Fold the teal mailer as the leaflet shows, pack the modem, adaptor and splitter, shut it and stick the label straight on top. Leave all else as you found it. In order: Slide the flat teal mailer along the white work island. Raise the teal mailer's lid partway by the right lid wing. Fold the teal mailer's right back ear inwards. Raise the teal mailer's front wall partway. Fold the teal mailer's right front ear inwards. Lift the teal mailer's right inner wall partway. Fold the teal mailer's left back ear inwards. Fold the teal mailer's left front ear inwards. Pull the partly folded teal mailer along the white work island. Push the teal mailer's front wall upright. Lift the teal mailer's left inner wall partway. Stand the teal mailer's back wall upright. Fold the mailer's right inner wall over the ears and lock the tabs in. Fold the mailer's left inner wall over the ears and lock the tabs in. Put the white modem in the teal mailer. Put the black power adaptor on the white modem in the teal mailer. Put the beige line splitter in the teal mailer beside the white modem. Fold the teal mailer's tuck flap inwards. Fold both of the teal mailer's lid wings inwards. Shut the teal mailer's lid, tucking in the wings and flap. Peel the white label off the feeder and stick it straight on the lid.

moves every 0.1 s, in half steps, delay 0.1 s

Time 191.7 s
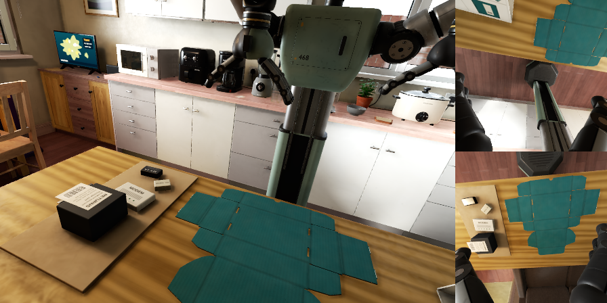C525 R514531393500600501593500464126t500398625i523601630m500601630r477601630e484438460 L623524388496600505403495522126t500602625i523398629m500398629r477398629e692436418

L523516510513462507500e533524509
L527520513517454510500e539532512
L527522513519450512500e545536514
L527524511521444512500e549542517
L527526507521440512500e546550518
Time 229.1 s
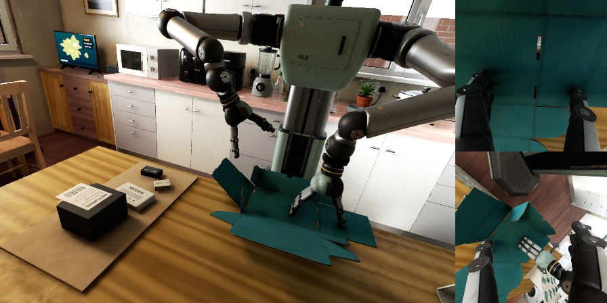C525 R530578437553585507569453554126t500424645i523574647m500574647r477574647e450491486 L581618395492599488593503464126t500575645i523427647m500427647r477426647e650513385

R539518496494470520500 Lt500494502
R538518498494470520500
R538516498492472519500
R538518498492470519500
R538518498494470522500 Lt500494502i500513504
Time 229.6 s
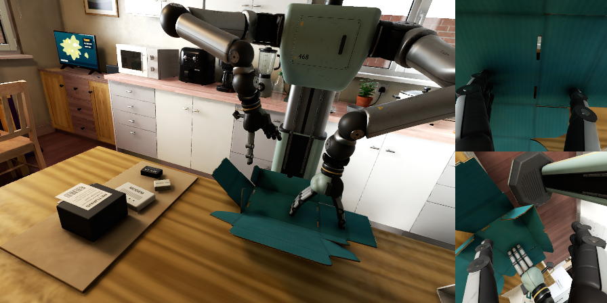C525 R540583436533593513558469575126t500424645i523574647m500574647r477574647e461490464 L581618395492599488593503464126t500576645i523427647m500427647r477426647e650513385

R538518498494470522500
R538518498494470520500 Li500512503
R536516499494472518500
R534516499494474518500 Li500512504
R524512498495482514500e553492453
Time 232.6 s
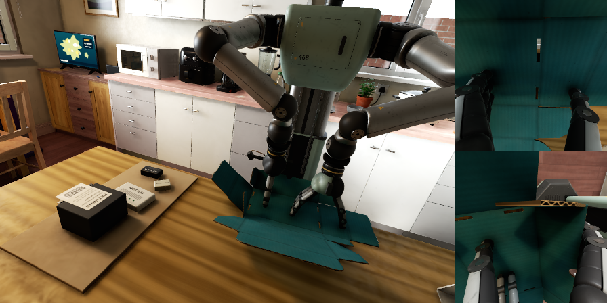C525 R548617425506599515531484594126t500421644i523579644m500579644r477580644e488505438 L582618395493599488593503464126t500574645i523433649m500427647r477426647e651513385

R498516498t500508503i500493503m500493503r500492503 L507452495503500506500t500500501i500501501
Ri500497501m500497501r500496501 L513448485509498515500t500502499i500492498
L518454480514496521500t500503499i500490497
Ri500497501 L521458470517494528500t500502499
Ri500497501 L523460468521492530500
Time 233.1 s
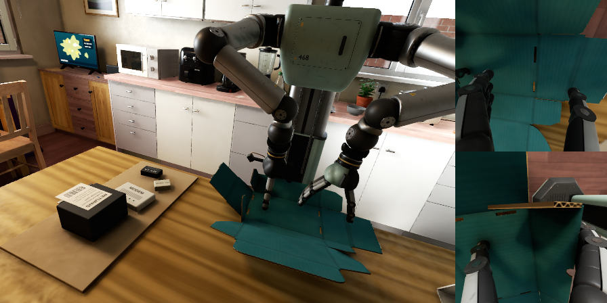C525 R548618424504599512532487594126t500419642i523578645m500578644r477578644e488505438 L586605390477597498592521468126t500575645i523428647m500427647r477426647e670505387

L523460468521494532500
L519466466519494532500
L516472463517492532500i500499500
L510484461513488533500
L504500456509486533500
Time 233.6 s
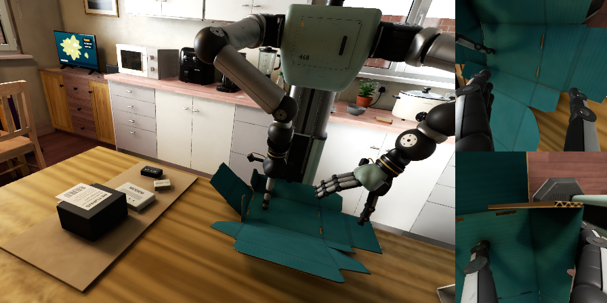C525 R548618424504599511532488594126t500419643i523578644m500578644r477579644e488505438 L590596380449585510583552481126t500575645i523426647m500427647r477426647e691504397

L498512454507486533500
L493518451505484535500e513524515
L493518451503482534500
L494518453503482532500
L495516463504486526500
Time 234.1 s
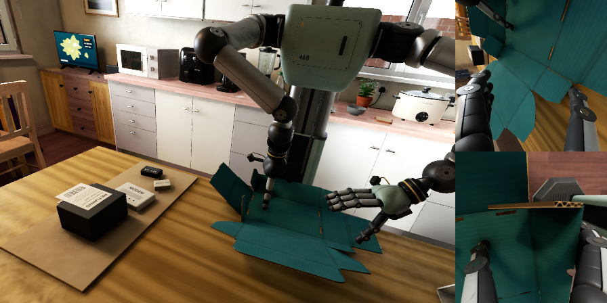C525 R548618424504599511532488594126t500419643i523577645m500578644r477579644e488505438 L589600367424565505565576495126t500576645i523426647m500427647r477426647e695511402

L494510475502490518500
L495506485501494510500
L496502496500496504500
hold
hold
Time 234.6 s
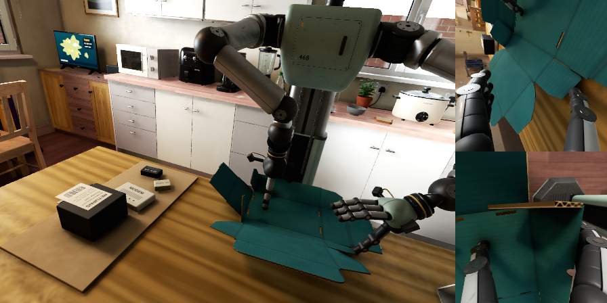C525 R548618424504599511532488594126t500419643i523577645m500578644r477579644e488505438 L588602363418557501557582500126t500576645i523426647m500427647r477426647e695514403

hold
hold
L496500502
L494498503t500499500
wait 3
L495500491t500498501
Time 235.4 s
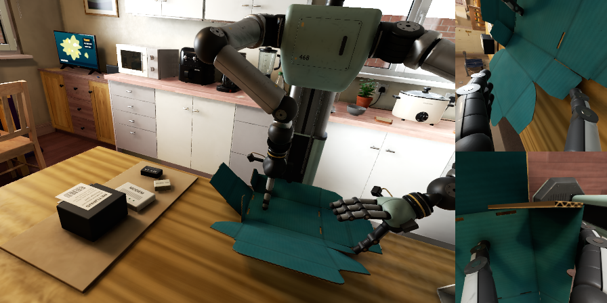C525 R548618424504599511532488594126t500419643i523577645m500578644r477579644e488505438 L588602363418558501558582500126t500577644i523426647m500427647r477426647e695514403

L490502481500502500500t500497501
L478504480500506500500
L469504489500510502500
L468498515500512502500t500497502
L474488542500512500500t500495503
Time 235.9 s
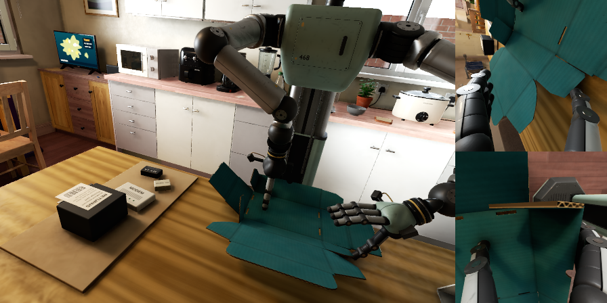C525 R548618424504599511533488594126t500420643i523577645m500578645r477577644e488505438 L584603359418558505558582497126t500579643i523426647m500427647r477426647e689516399

L478470562500510502500t500492504
L475456572t500489505
L459456568503502506500t500486506e512490505
L438464558505500511500t500485507
L424486541505500515500t500486506
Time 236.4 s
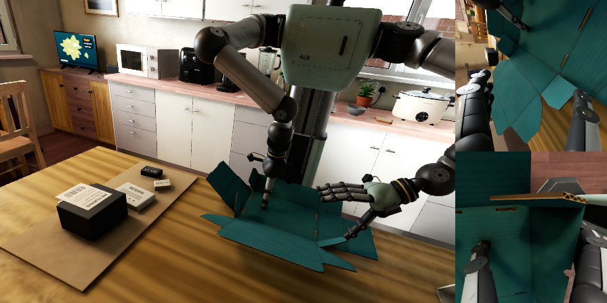C525 R548618424504599511533489594126t500421643i523577645m500576645r477575645e488505439 L578593373419558509558581492126t500579643i523426647m500427647r477426647e692512400

Rt500509504 L417508526504500518500t500488505
L433522508502500518500t500493502
L456526500501500514500t500497501
Ri500497502 L488508501t500501500
L522486504500498498500t500504499
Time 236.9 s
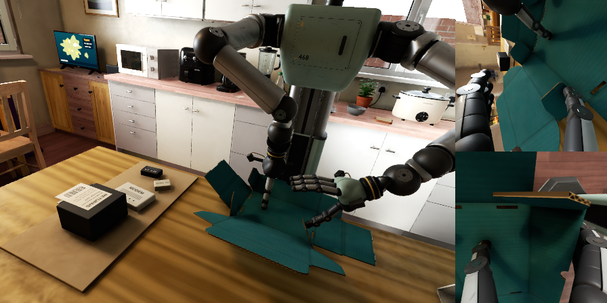C525 R548618424504599510533489594126t500421643i523577645m500576645r477575646e488505438 L561596377413548511547588494122t500567648i523426647m500427647r477426647e684521398

L556476503499500488500t500505498
L578476501498500484500t500505498e551450513
L587488510497500486500t500505498e554454521
L588500526499500492500t500504498
L586504548500500496500
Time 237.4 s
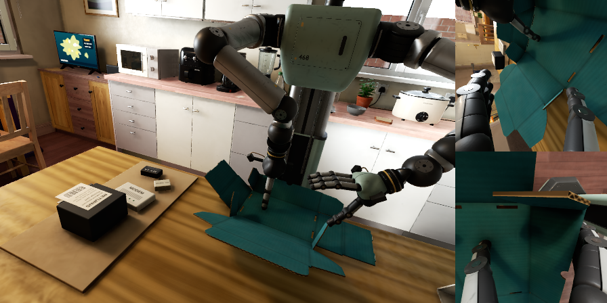C525 R548618424504599510533489594126t500421643i523578645m500576645r477574646e488505438 L579592379418557509556582493126t500573646i523426647m500427647r477426647e698511404

L584504568t500502499
L575504579
L566508587
L548512589
L532512585
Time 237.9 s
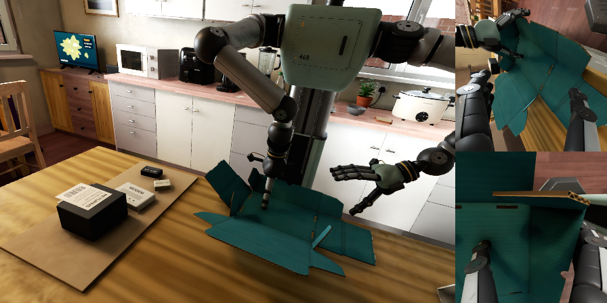C525 R548618424504599510533489594126t500421643i523578645m500576645r477574646e488505438 L601594399419558509557582493126t500576645i523426647m500427647r477426647e714504420

L518508568
L506504545
L500502524
hold
hold
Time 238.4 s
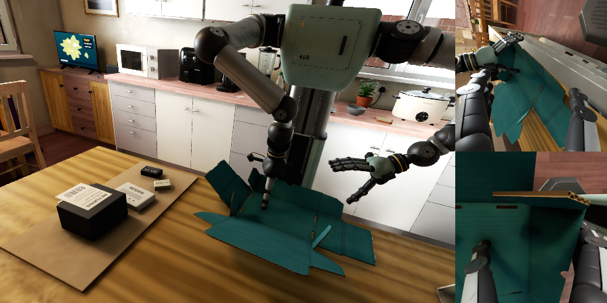C525 R548618424504599510533489594126t500421643i523578645m500576645r477574646e488505438 L604596412419557509557582493126t500576645i523426647m500427647r477426647e717503423

hold
L490500503
L477502506
L466506503
L458508494e473524469
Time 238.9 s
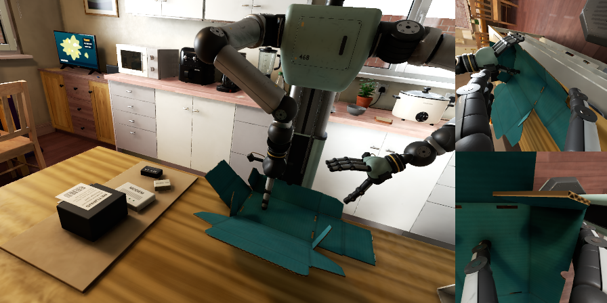C525 R548618424504599510533489594126t500421643i523578645m500576645r477574646e488505438 L600597412419557509557582493126t500576645i523426647m500427647r477426647e715506421

L456510474e466522461
Rt500510504i500495502m500497501r500499501 L452508453
L444506451t500498501
L436502460500500504500
L427498481501502506500t500498501
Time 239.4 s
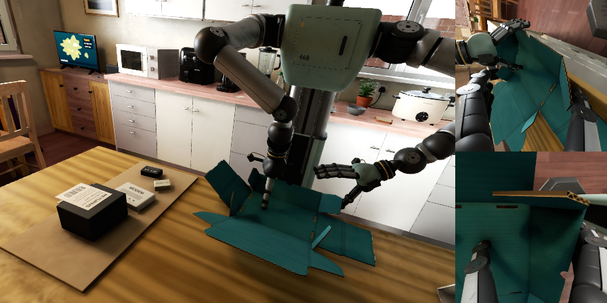C525 R548618424504599511533489594126t500421643i523577645m500575646r477574646e488505438 L586599402418557509556582494126t500576645i523426647m500427647r477426647e705513411

L425498507501500510500
Rr500499500 L434496534501500514500
L451496550501500514500t500497501
L468496545501500512500
L487498529
